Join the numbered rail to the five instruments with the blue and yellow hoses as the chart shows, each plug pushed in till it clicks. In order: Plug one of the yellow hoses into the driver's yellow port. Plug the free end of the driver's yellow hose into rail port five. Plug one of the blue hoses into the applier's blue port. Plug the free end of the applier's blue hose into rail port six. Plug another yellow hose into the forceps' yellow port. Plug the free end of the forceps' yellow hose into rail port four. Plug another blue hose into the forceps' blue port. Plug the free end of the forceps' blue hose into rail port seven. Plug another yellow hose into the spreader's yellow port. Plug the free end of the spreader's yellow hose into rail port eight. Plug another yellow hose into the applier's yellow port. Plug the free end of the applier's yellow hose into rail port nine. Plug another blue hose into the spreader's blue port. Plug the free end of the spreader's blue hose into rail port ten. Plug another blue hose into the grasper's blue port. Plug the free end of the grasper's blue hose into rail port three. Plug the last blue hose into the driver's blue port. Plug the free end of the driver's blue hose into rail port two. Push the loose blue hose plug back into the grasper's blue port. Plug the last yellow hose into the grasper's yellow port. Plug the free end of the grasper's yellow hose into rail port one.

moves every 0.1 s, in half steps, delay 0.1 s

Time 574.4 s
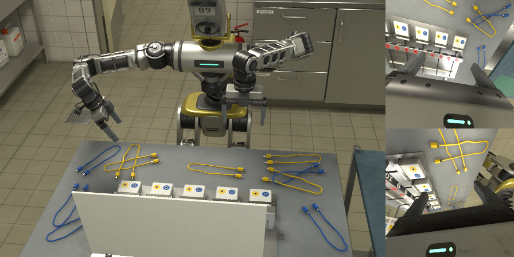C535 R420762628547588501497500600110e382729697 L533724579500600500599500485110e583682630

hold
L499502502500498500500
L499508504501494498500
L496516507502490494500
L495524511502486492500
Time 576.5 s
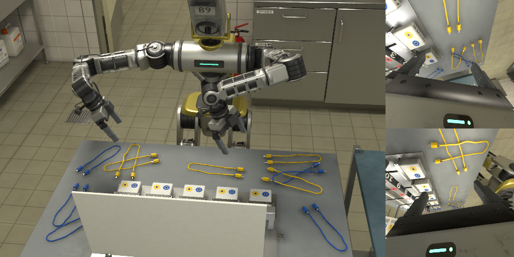C535 R420762628547588501497500600110e382729697 L529767611540592495555480581110e576698620

L502530540480474497500e494518492
L503526538484476500500e493518494
L502524533485478500500e493518494
L501520529487482501500e495516495
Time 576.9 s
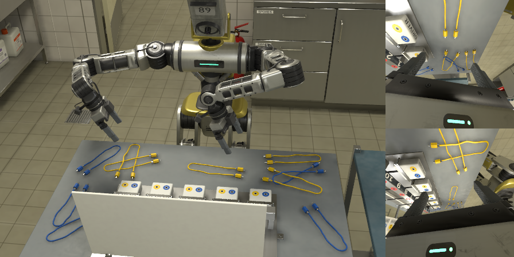C535 R420762628547588501497500600110e382729697 L529773619542590491538492592110e575702618

L502516525489486501500e497512495
L501512519491488502500e501510496
L500508515493490502500
L500504508496494501500
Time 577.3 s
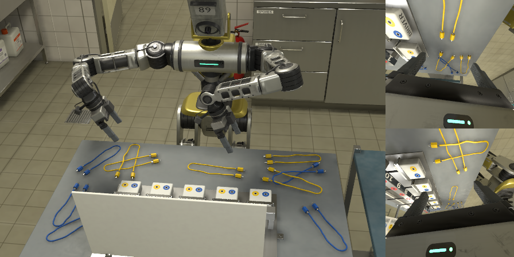C535 R420762628547588501497500600110e382729697 L529776624542590488529499596110e574705617

L501502504
hold
hold
L500502500500500500486
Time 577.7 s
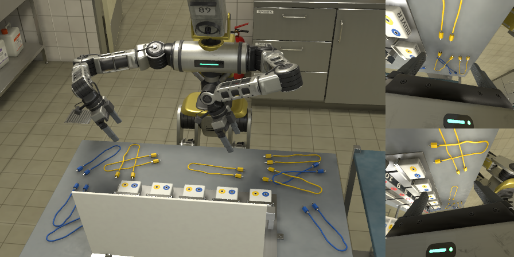C535 R420762628547588501497500600110e382729697 L530776624542590488528500596110e574705617

L501510498
L501522498500500500460
L501540498500500500467
L500556500500500500466
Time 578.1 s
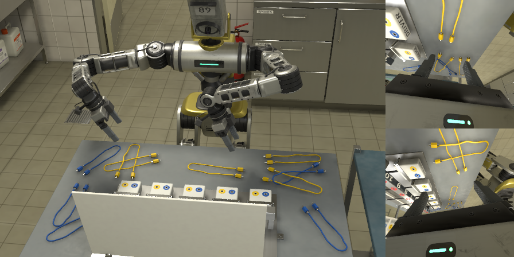C535 R420762628547588501497500600110e382729697 L530781624542590488528500596063e573708617

L501562498
L503562497499500502493
L504550499
L504534499
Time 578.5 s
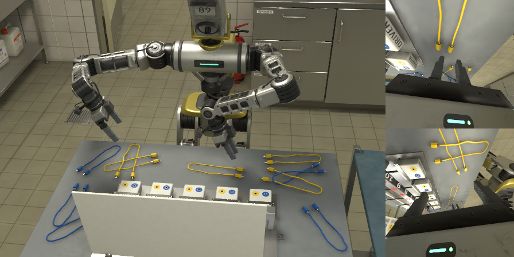C535 R420762628547588501497500600110e382729697 L530794624542590488528500596028e572715615

L505522497
L505516497
L502510499
L502504501
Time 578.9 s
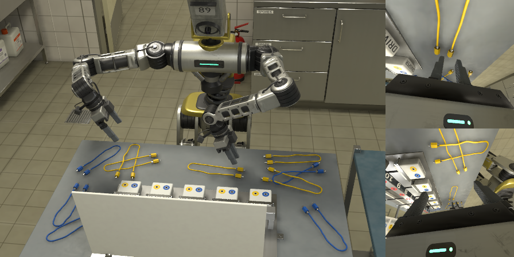C535 R420762628547588501497500600110e382729697 L531798623541590488528500596028e572718615

hold
L500500500
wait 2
L502508501
L506518500500502500500
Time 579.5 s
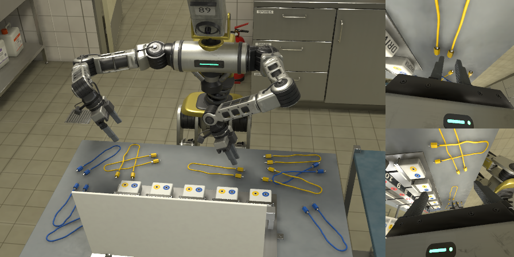C535 R420762628547588501497500600110e382729697 L531799623541590488528500596028e572718615

L509530498
L511536497
L511536497
L511532497
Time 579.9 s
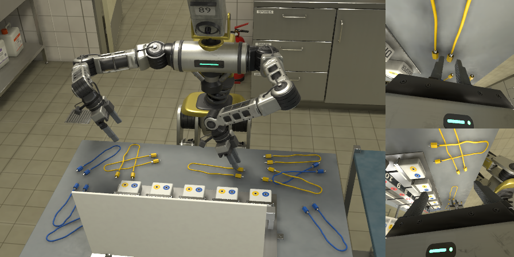C535 R420762628547588501497500600110e382729697 L533805623541590487529500596028e573722615

L509524498
L504514499500500500472
L502506501
hold
